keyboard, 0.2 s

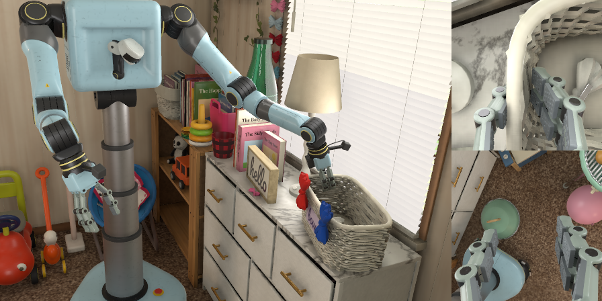R -276 559 957, 40 91 -7, -56 19 -80, 62. L 378 646 1389, 35 92 16, 10 13 -99, 13. Camera 757, 1 36 93, 100 -4 0

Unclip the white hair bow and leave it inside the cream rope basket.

L> d1 r4 s1 k1 z40
